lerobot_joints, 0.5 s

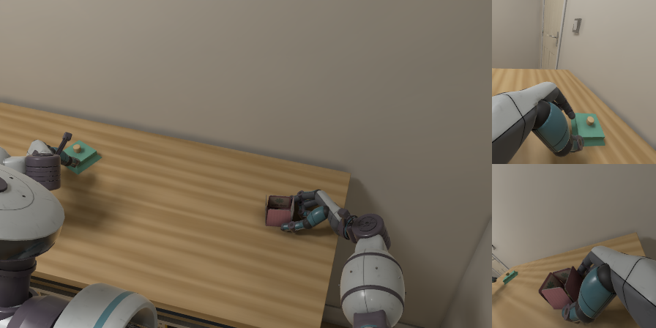R joints 69 57 -39 79 129 -54 -5, 780 -329 836, -20 86 -47, 97 23 1, 41, tips 21 16 154, 21 102 155, 9 54 91. L joints 100 63 -83 130 -159 99 -21, 714 312 894, 69 -13 -72, -18 -98 0, 25, tips 21 -27 153, 22 -89 155, 9 -54 93. Torso joints 357. Base. Camera -297 -539 2055, 69 22 -69, 32 -95 3
{"right_j1.pos": 69.0, "right_j2.pos": 57.3, "right_j3.pos": -38.8, "right_j4.pos": 79.3, "right_j5.pos": 129.4, "right_j6.pos": -54.3, "right_j7.pos": -5.0, "right_grip.pos": 34, "right_thumb_x.pos": 21.5, "right_thumb_y.pos": 16.4, "right_thumb_z.pos": 153.7, "right_index_x.pos": 21.0, "right_index_y.pos": 101.5, "right_index_z.pos": 154.9, "right_middle_x.pos": 8.8, "right_middle_y.pos": 54.1, "right_middle_z.pos": 90.7, "left_j1.pos": 100.4, "left_j2.pos": 62.6, "left_j3.pos": -82.5, "left_j4.pos": 129.7, "left_j5.pos": -159.4, "left_j6.pos": 99.3, "left_j7.pos": -21.3, "left_grip.pos": 21, "left_thumb_x.pos": 21.4, "left_thumb_y.pos": -26.6, "left_thumb_z.pos": 153.1, "left_index_x.pos": 22.0, "left_index_y.pos": -89.0, "left_index_z.pos": 154.9, "left_middle_x.pos": 8.6, "left_middle_y.pos": -54.3, "left_middle_z.pos": 92.8, "t1.pos": 357.3, "forward.pos": 0.0, "left.pos": 0.0, "turn_left.pos": 0.0}

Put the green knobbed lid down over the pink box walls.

{"right_j1.pos": 69.0, "right_j2.pos": 57.3, "right_j3.pos": -38.8, "right_j4.pos": 79.3, "right_j5.pos": 129.4, "right_j6.pos": -54.3, "right_j7.pos": -5.0, "right_grip.pos": 33, "right_thumb_x.pos": 20.5, "right_thumb_y.pos": 17.1, "right_thumb_z.pos": 153.7, "right_index_x.pos": 21.7, "right_index_y.pos": 100.3, "right_index_z.pos": 154.9, "right_middle_x.pos": 8.9, "right_middle_y.pos": 54.1, "right_middle_z.pos": 90.9, "left_j1.pos": 101.2, "left_j2.pos": 65.2, "left_j3.pos": -83.5, "left_j4.pos": 129.3, "left_j5.pos": -158.9, "left_j6.pos": 98.0, "left_j7.pos": -20.4, "left_grip.pos": 21, "left_thumb_x.pos": 21.6, "left_thumb_y.pos": -26.2, "left_thumb_z.pos": 153.4, "left_index_x.pos": 21.6, "left_index_y.pos": -89.2, "left_index_z.pos": 154.8, "left_middle_x.pos": 8.5, "left_middle_y.pos": -54.3, "left_middle_z.pos": 93.3, "t1.pos": 356.9, "forward.pos": 0.0, "left.pos": 0.0, "turn_left.pos": 0.0}
